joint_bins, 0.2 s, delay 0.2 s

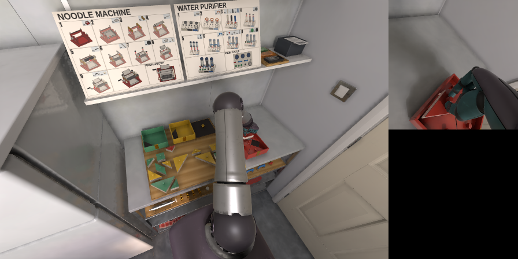R joints 22 66 -27 76 -8 15 55, 530 -441 920, -1 1 -100, 25 -97 -1, 1, tips 15 35 124, 16 58 126, 6 44 69, -9 40 61, -21 40 55. Torso joints 812. Base. Camera 17 125 1697, 63 -23 -74, -34 -94 0

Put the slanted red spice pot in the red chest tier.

127 134 127 125 129 126 130 0 128 128 128 128 128 128 128 128 128 128 128 128 128 128 128 128 128 128 128
